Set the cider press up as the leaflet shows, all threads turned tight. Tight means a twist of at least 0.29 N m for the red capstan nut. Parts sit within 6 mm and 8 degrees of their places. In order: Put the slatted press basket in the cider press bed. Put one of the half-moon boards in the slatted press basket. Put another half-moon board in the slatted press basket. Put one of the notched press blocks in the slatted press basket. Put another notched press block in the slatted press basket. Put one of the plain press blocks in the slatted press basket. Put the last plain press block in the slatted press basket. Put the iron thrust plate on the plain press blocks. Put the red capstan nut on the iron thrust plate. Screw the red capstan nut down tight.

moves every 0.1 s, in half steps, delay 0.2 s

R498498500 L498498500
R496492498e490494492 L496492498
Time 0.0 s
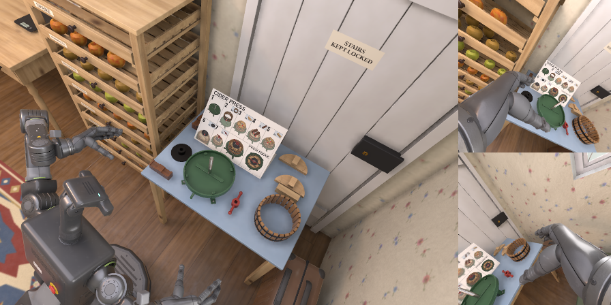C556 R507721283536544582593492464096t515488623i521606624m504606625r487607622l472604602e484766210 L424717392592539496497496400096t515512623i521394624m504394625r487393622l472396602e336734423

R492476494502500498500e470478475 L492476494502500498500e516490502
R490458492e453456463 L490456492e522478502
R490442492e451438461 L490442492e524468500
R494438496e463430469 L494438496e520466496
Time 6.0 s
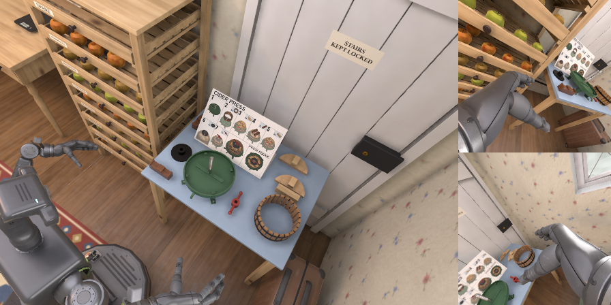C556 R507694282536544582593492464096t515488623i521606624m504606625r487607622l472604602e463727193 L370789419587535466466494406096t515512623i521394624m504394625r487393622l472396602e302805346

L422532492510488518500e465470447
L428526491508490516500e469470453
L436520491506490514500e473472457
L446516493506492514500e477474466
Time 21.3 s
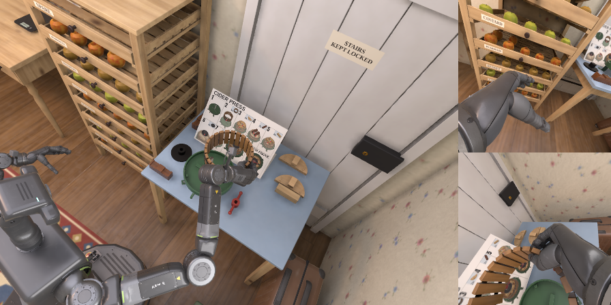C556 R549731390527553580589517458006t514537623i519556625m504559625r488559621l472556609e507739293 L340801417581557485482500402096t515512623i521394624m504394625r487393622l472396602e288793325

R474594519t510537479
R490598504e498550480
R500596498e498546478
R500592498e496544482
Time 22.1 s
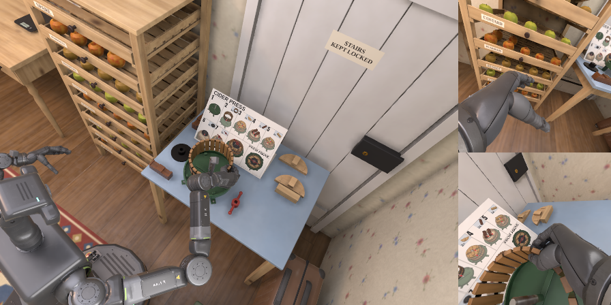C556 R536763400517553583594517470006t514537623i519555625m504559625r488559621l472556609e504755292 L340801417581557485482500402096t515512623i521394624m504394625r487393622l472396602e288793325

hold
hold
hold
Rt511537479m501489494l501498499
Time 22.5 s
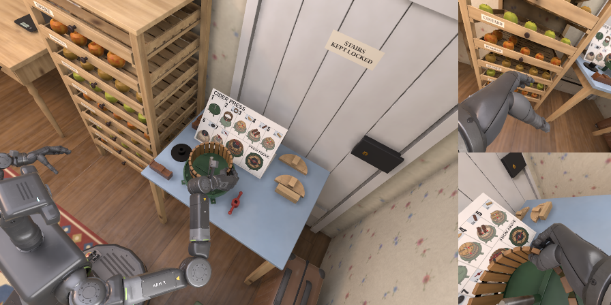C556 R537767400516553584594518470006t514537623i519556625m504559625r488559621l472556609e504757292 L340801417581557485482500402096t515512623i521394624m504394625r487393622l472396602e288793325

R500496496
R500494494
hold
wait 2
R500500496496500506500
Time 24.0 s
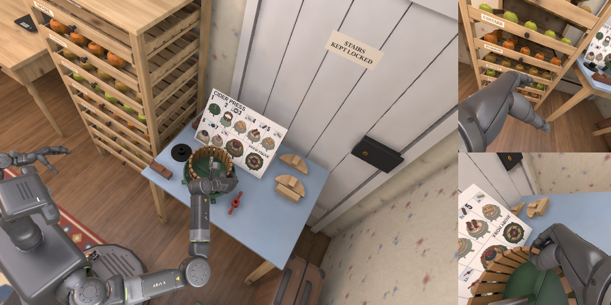C556 R537773399514556581593520470006t515536623i519556625m505559624r488559621l472555609e504759291 L340801417581557485482500402096t515512623i521394624m504394625r487393622l472396602e288793325

R500506498
hold
hold
hold
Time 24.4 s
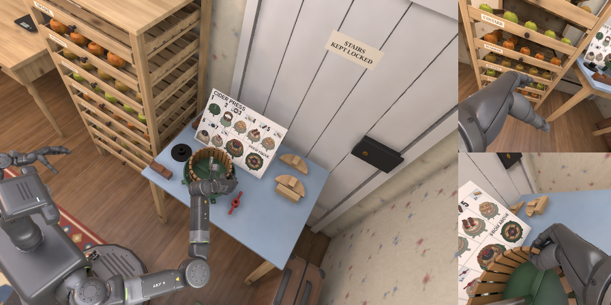C556 R537776399514556581593520470006t515536623i519556625m505559624r488559621l472555609e503761291 L340801417581557485482500402096t515512623i521394624m504394625r487393622l472396602e288793325

hold
R500502498500500500500t506520492i501489495m500494497r500497499l500499500
Rt499500500i500499500m500499500r500501500l500501500
Rt500499500i500501500m500501500
Rt500499500i499502500m500502500r500502500l500502500
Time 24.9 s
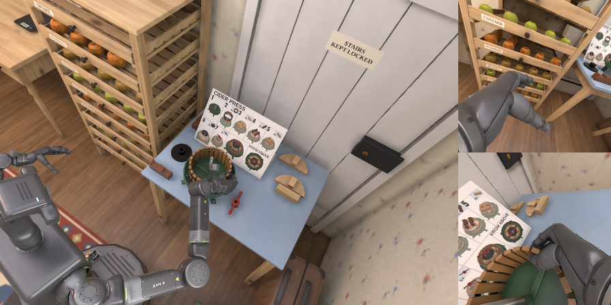C556 R537776399515556581593519470006t515536623i520556625m505559624r488559621l472555609e503761291 L340801417581557485482500402096t515512623i521394624m504394625r487393622l472396602e288793325

Rt500499500i499502500m500503500r500503500l500503500
Rt500498500i499503500m500503500r500503500l500503500
Rt500491500i500510500m500509501r500508500l500512500
Rt500489500i501510500
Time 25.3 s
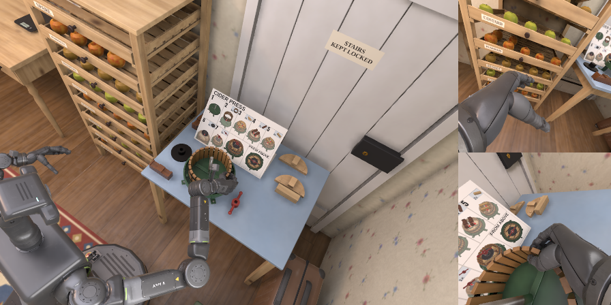C556 R536776399515557581593520470012t515533624i519558625m505561624r488562621l472558609e503761291 L340801417581557485482500402096t515512623i521394624m504394625r487393622l472396602e288793325

Rt500490500i502508500m499505501l500510500
Rt500496500l500505500
R500490500t500501500
R500472500e506482502
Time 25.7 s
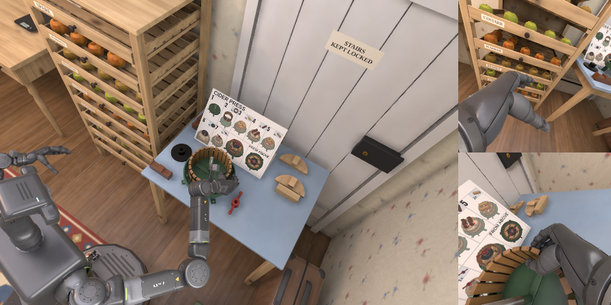C556 R537777399514557581593520470031t515523624i520568625m504569625r488569621l472569609e503761291 L340801417581557485482500402096t515512623i521394624m504394625r487393622l472396602e288793325

R500452498
R500440496
R498436490500490500500
R489434472498472496500
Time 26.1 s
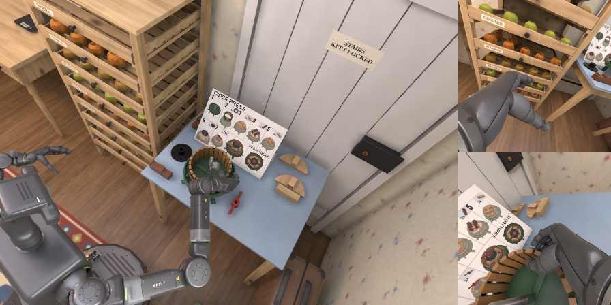C556 R537771399515556581593520470030t515524624i521569625m504569625r488569621l472571609e504758291 L340801417581557485482500402096t515512623i521394624m504394625r487393622l472396602e288793325

R481428450498450492500
R469424431500436490500e528466389
R466420421502428488500e524460378
R460420419502424488500
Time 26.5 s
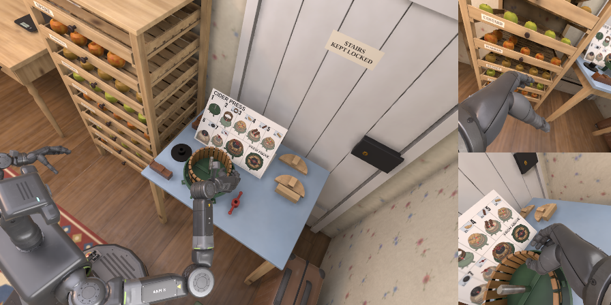C556 R533758393499557582598517490029t515524624i521569625m504569625r488569621l472571609e507754284 L340801417581557485482500402096t515512623i521394624m504394625r487393622l472396602e288793325

R458422417504422488500
R458424419506422490500
R458428417506424490500
R458436419508428492500
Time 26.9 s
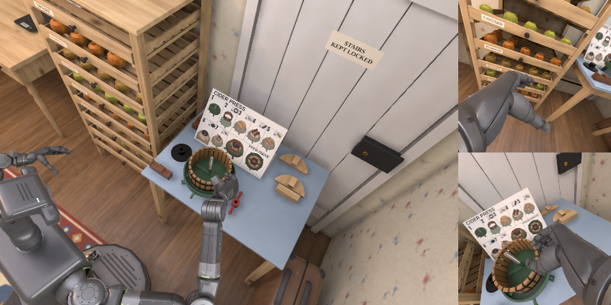C556 R524744378464557574592509538029t515524624i521569625m504569625r488569621l472571609e510747263 L340801416581557485482500402096t515512623i521394624m504394625r487393622l472396602e288793325

R459448425508434492500
R467466441506448496500
R477480460504464498500
R488492480
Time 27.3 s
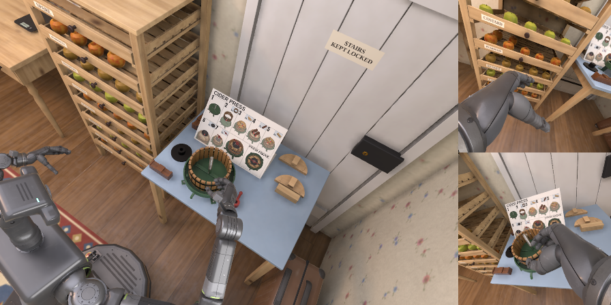C556 R515732362439557554567501575029t515524624i521569625m504569625r488569621l472571609e509744252 L340801416581557485482500402096t515512623i521394624m504394625r487393622l472396602e288793325

hold
hold
R500500502500500500500
hold
Rt500498501i501504501m500501500
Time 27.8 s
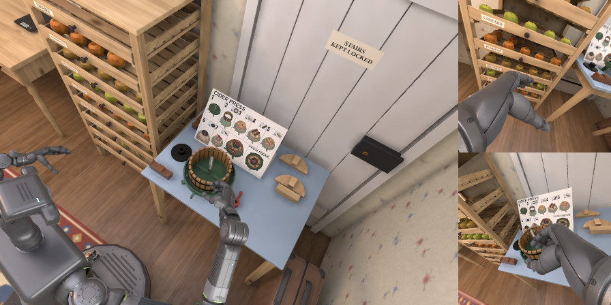C556 R512731358433557548558500581029t515524624i521569625m504569625r488569621l472571609e509745251 L340801416581557485482500402096t515512623i521394624m504394625r487393622l472396602e288793325

Rt500488503i501515503m500509502r500491496l501497500
Rt500475502i502524502m501522502r501475479l505481492
Rt500469498i502530498m502532500r502473462l507468474
Rt500475496m502529498r503483455l505472458
Ri501514497r502494469l504488460
